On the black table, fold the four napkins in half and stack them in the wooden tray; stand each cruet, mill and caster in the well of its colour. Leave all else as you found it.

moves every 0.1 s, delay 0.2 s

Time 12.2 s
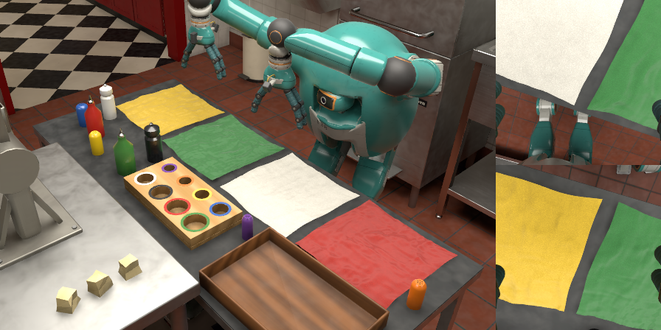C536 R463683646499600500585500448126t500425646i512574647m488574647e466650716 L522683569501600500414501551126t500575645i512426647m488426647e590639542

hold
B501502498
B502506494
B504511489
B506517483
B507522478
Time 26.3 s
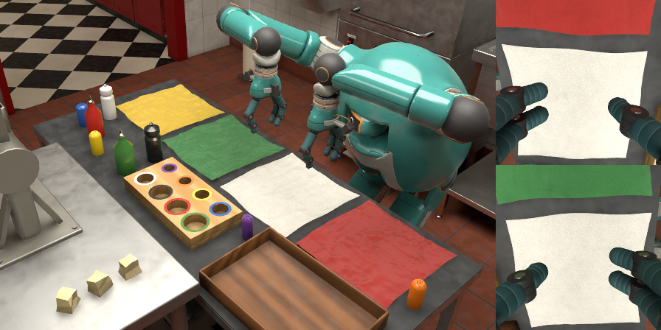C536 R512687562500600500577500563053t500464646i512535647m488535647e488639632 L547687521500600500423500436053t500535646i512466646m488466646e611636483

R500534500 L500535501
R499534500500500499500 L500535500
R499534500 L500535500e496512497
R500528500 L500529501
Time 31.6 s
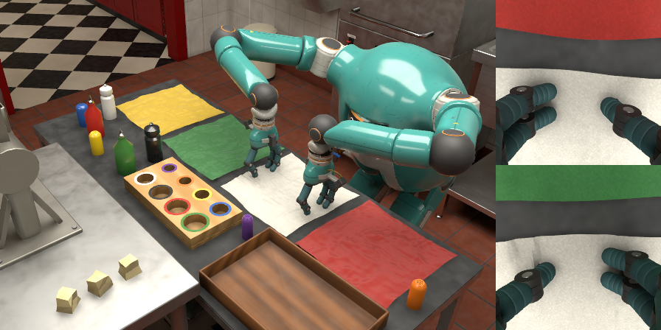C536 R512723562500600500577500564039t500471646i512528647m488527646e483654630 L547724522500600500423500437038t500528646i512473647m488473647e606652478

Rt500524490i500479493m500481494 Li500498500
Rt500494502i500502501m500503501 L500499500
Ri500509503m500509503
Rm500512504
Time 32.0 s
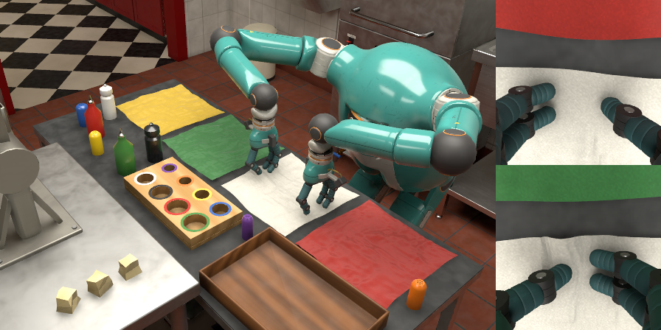C536 R512723562500600500577500564007t500490640i512514643m488514643e483654630 L547723521500600500423500437040t500529646i512472647m488472647e607651478

hold
Rt500497501i500504501
Rm500502501
Rt500503501i500497501m500496501
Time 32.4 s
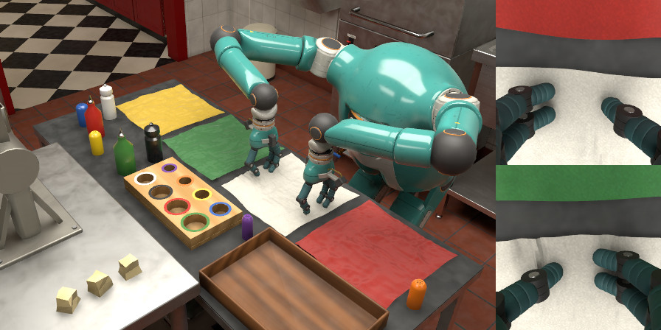C536 R512723562500600500577500564027t500478645i512521646m488522646e483654630 L547723521500600500423500437040t500529646i512472647m488472647e607651478

R500501500
Rt500505500i500496500m500495500
Rt500505500i500494500m500494500
Rt500505500i500494500m500494500
Rt500505500i500495500m500498499
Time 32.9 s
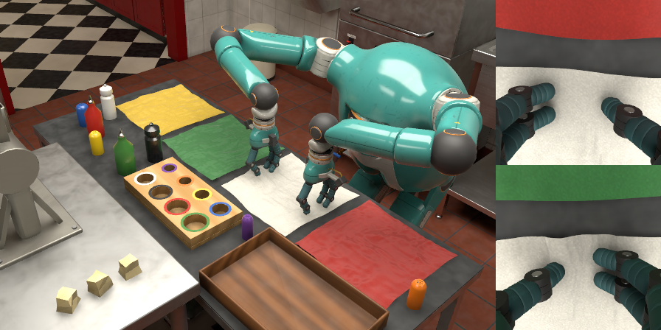C536 R512723562500600500577500564024t500480646i512520647m488521647e483654630 L547723521500600500423500437040t500529646i512472647m488472647e607651478

Rt500505500i500494500
Rt500505500i500494500m500499499
Rt500505500
Rt500505500i500499499
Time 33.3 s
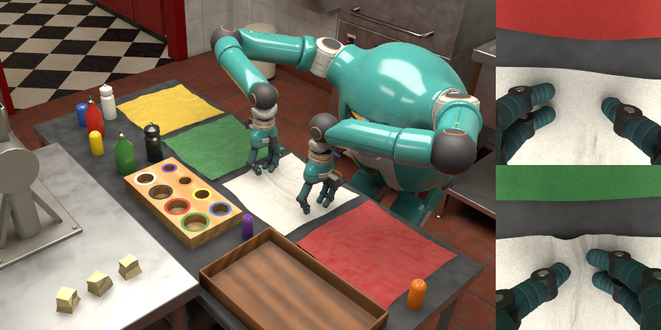C536 R512723562501600500577499564015t500485646i512515647m488519647e483654630 L547723521500600500423500437040t500529646i512472647m488472647e607651478

Rt500506500
Rt500506500
Rt500506500
Rt500505498i500496499m500496499
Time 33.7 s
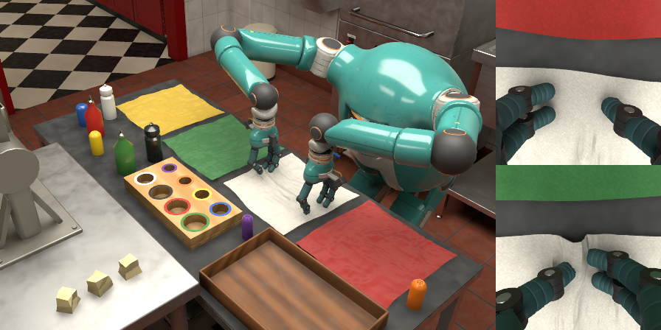C536 R512723562500600500577500564009t500491646i512514647m488519647e483654630 L547723521500600500423500437040t500529646i512472647m488472647e607651478

Rt500516491i500487495m500487496
Rt500525484i500479491m500478492
Rt500525483i500479490m500479491
Rt500523484i500479490
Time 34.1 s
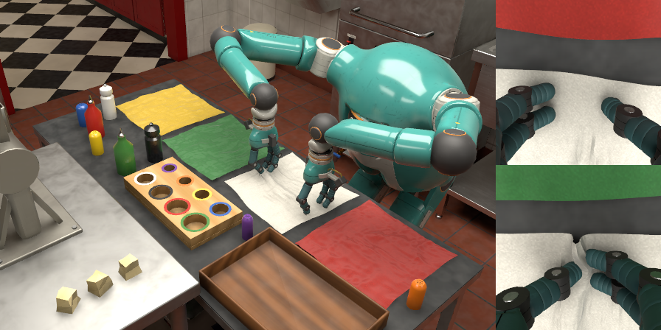C536 R512723562500600500577500564000t500498644i512510646m488515646e483654630 L547723521500600500423500437040t500529646i512472647m488472647e607651478

Rm500482492
hold
L500500501
L500501503
L500502505
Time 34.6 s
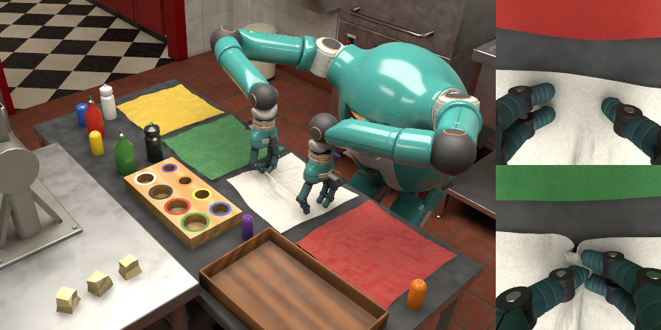C536 R512723562500600500577500564000t500501642i512509645m488512645e483654630 L547723521500600500423500437040t500529646i512472647m488472647e607651478

L499503505
L499503503
hold
L500502500
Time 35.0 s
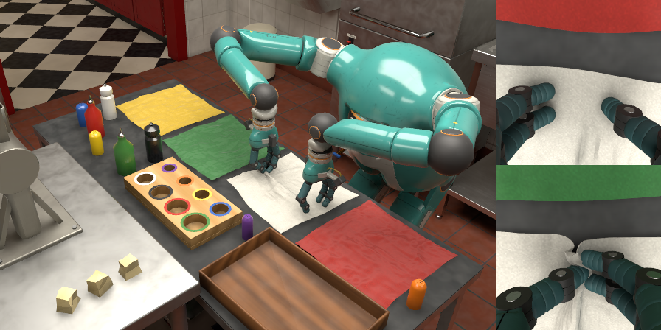C536 R512723562500600500577500564000t500501642i512509645m488512645e483654630 L546724523500600500423500437040t500529646i512472647m488472647e606651479

Li500501500
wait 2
L501501500t500495500i500505500m500505500
L502501501
L502501502t500495500m500505500
L502501501t500495500i500505500m500505500
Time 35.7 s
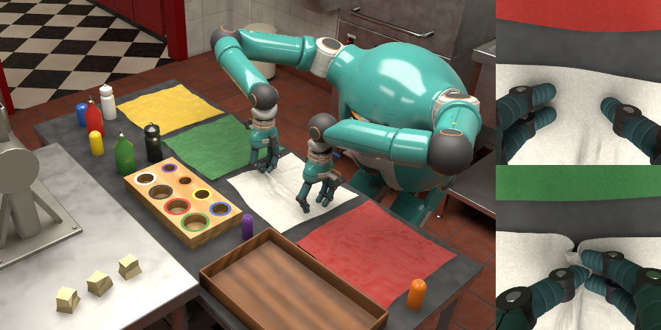C536 R512723562500600500577500564000t500501642i512509645m488512645e483654630 L547724523500600500423500437037t500527646i512473646m488474647e605652479

L502501501t500495500i500504500m500505500
L502501502t500495500i500504500m500505500
L502501502t500494500i500504500m500505500
L502501501t500494500i500504500m500505500
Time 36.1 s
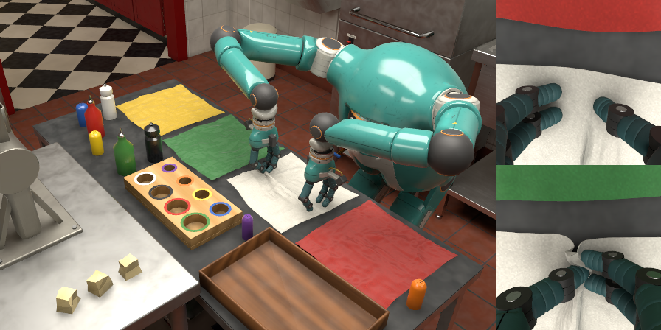C536 R512723562500600500577500564000t500501642i512509645m488512645e483654630 L548724524500600500423500437026t500521646i512478646m488479647e606652479

L502501502t500494500i500504501m500505500
L503502502500500499500t500494499i500504500m500505500
L503502503t500493499i500505500m500505500
L503502503t500493499i500505500m500505500
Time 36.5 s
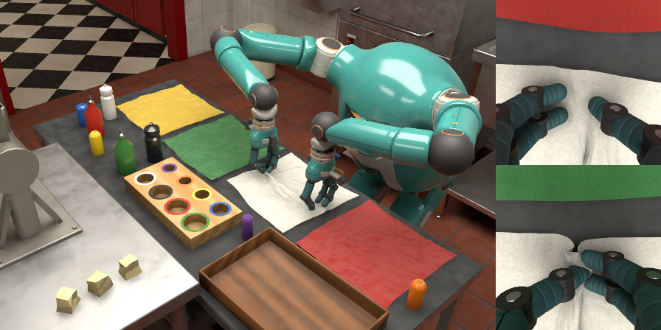C536 R512723562500600500577500564000t500501642i512509645m488512645e483654630 L548724525499600500423499436017t500517646i512482647m488484647e606651478

Lt500499500i500505500m500505500
Li500505500m500505500
Li500505500m500505500
Li500506500m500506500
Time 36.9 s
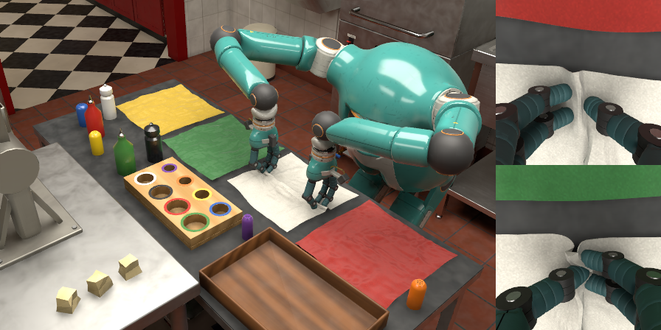C536 R512723562500600500577500564000t500501642i512509645m488512645e483654630 L549724525500600500423500436009t500514646i512487647m488490647e606651479

Li500506500m500506500
Lt500499499i500507499m500506499
Lt500493498i500505498m500505498
Lt500481492i500513494m500512494
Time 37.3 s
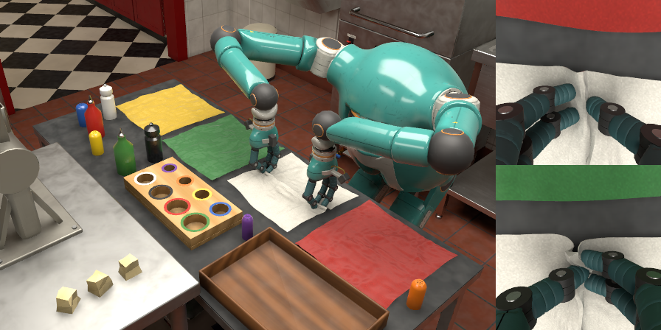C536 R512723562500600500577500564000t500501642i512509645m488511645e483654630 L549724526500600500423500436006t500515646i512490648m488495647e606651479

Lt500472485i500520489m500519489
Lt500471482i500521488m500521487
Lt500474484i500518490
hold
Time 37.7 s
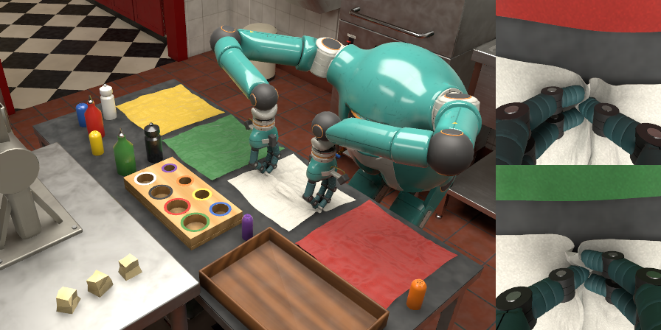C536 R512723562500600500577500564000t500501642i512509645m488512645e483655630 L549724526500600500423500436000t500509644i512498644m488498646e606652479

Lm500521488
Rt500521485m500483492
R501499501t500509493i500490495m500491496
R502497502t500488501i500506500m500504500
R503497503t500475503i500516502m500513502
R503499503t500472503i500518502m500515502
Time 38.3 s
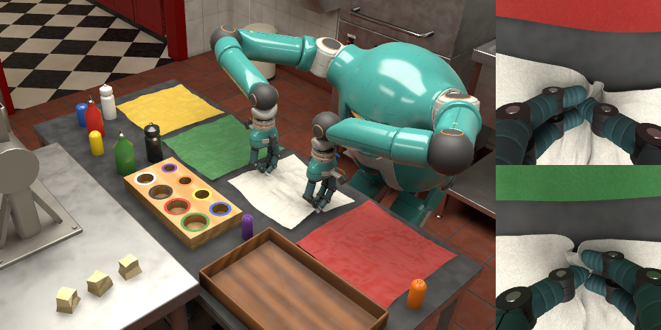C536 R512723562500600500577500564000t500500642i512509645m488512645e483654630 L549724526500600500423500437000t500508644i512499644m488499645e606652479

R503500502t500480502m500512502
R503500502t500492501i500506501m500505501
R503500502t500499500
R503500502
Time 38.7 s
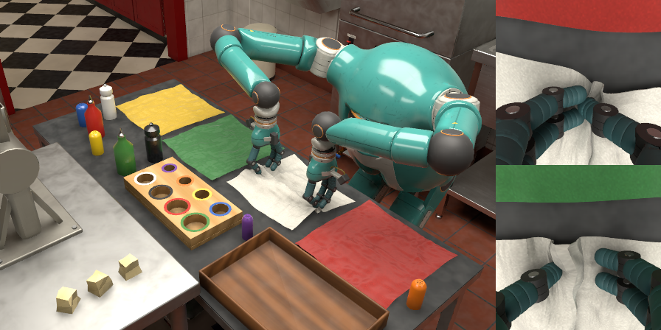C536 R513722563500600500577500564032t500475645i512524647m488524646e483654631 L549724526500600500423500437000t500508644i512499644m488499645e606652479

R503500502t500501500i500499500
R503500502
R503500502
R503500502
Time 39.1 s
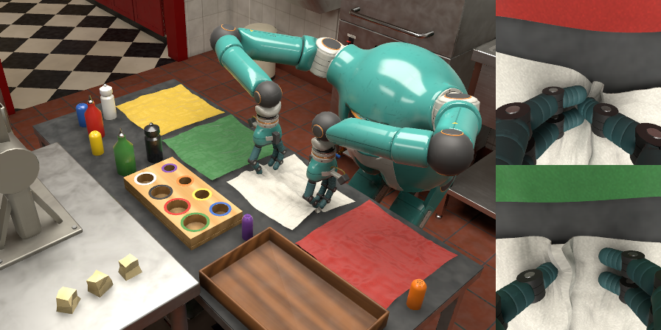C536 R515722564500600500577500564035t500473645i512526647m488525647e483654631 L549724526500600500423500437000t500508644i512499644m488499645e606652479

R503500502
R503500502
R502501502
R500502501
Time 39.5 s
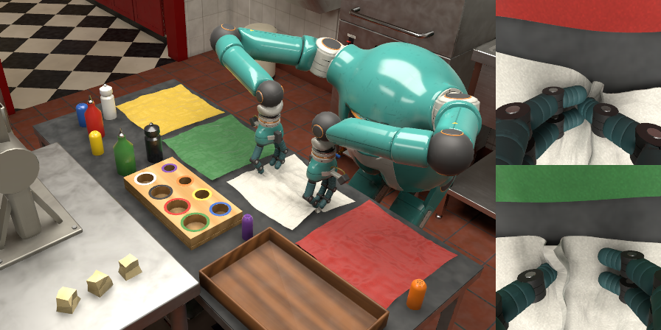C536 R516722565500600500577500564034t500474645i512525647m488525647e483654632 L549724526500600500423500437000t500508644i512499644m488499645e606652479

R500503500
hold
hold
Rt500501500i500499500m500499500
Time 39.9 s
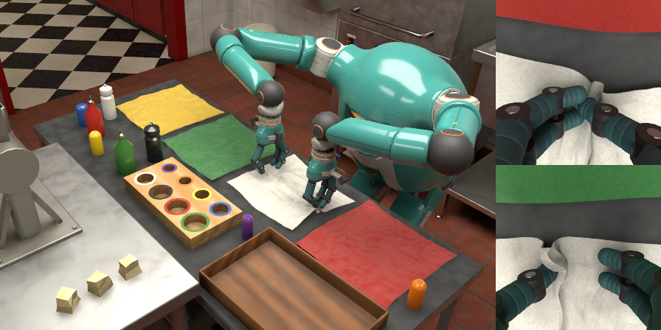C536 R516723565500600500577500564034t500474645i512525647m488525647e483654632 L549724526500600500423500437000t500508644i512499644m488499645e606652479

R499502499t500505500i500494500m500494500
R498502498
R497502497t500505500i500498500m500494500
R496502497t500505500i500499499m500494500
R496502497t500505500m500494500
R496502497t500505500m500494500
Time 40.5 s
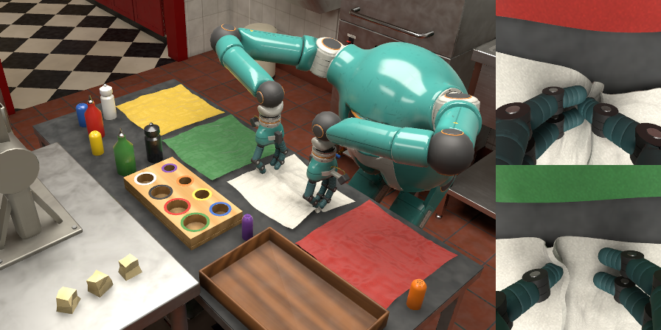C536 R516723565501600500577499564027t500478645i512526648m488520647e483654632 L549724526500600500423500437000t500508644i512499644m488499645e606652479

R497502498t500505500i500499500m500494500
R497502498t500505500m500498499
R496502497t500505500i500501500
R496502497t500505500
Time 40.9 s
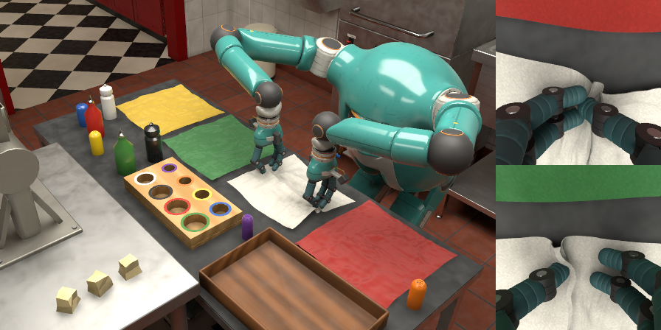C536 R515723564501600500577499564020t500484645i512525647m488518648e483654631 L549724526500600500423500437000t500508644i512499644m488499645e606652479

R497502498t500505500
Rt500505500m500499500
Rt500505500i500499500
Rt500505500i500499500
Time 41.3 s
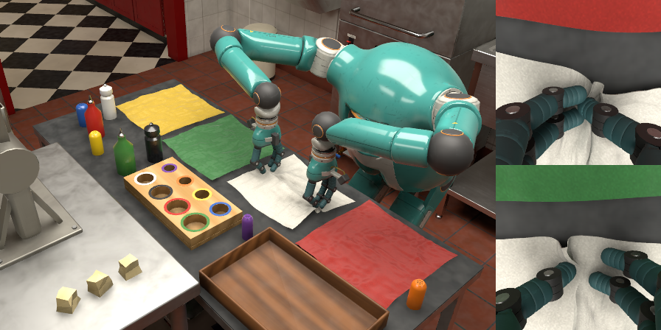C536 R514723563501600500577499564015t500490645i512528647m488516647e483655631 L549724526500600500423500437000t500508644i512499644m488499645e606652479

Rt500505500
Rt500503500i500499500
Rt500510495i500490498m500490497
Rt500521487i500481494m500481492
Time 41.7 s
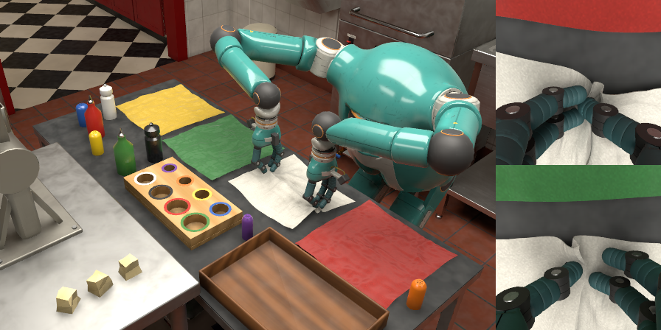C536 R514723563500600500577500564010t500495646i512529647m488517647e483655631 L549724526500600500423500437000t500508644i512499644m488499645e606652479

Rt500527481i500475492m500474489
Rt500522484i500481493
Rt500519487i500486495
hold
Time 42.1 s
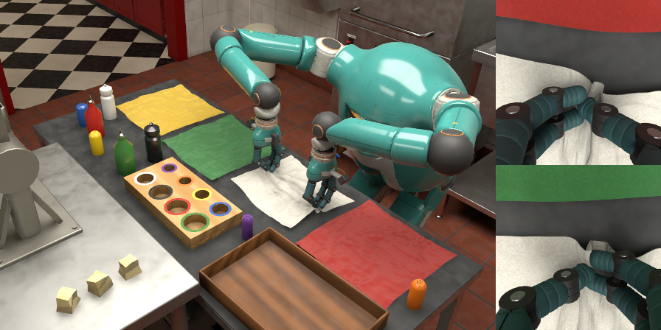C536 R514723563500600500577500564000t500505641i512516643m488513646e483655631 L549724526500600500423500437000t500508644i512499644m488499645e606652479

Rm500477489
R500500500i500486495 L500499500
R500498501 L500497500
R500494501 L500493500
R500491501t500519486m500476489 L500491499
R500490501i500486494 L501490499
